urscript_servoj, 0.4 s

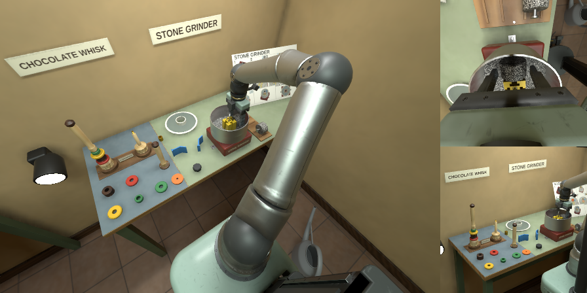R joints 71 43 53 97 -39 60 -96, 481 -307 127, 0 0 -100, -100 -1 0, 70. Torso joints 494. Camera -4 107 700, 52 -35 -78, -55 -83 0
servoj([1.2417, 0.7554, 0.9192, 1.6899, -0.6765, 1.0486, -1.6776])
rq_move(93)
set_torso([0.494])

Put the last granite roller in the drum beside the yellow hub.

servoj([1.2772, 0.6960, 0.9613, 1.6344, -0.6131, 1.1427, -1.7401])
